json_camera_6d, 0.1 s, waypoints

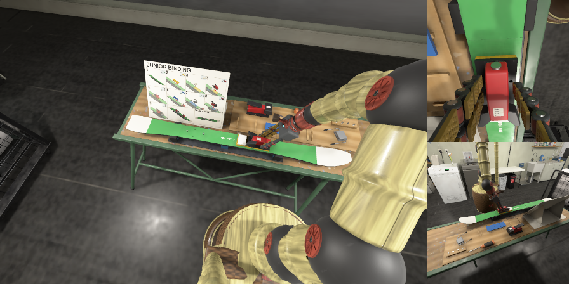R 242 -5 875, -42 34 84, -20 87 -45, 43. Base. Camera 877, 0 -46 -89
{"arm": {"position": [0.242, -0.005, 0.875], "rotation": [0.886, 0.360, 0.293, -0.202, 0.868, -0.453], "gripper": 0.043}, "base": [0.000, 0.000, 0.000]}

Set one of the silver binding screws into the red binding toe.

{"arm": {"position": [0.242, -0.006, 0.875], "rotation": [0.887, 0.358, 0.292, -0.202, 0.869, -0.452], "gripper": 0.043}, "base": [0.000, 0.000, 0.000]}
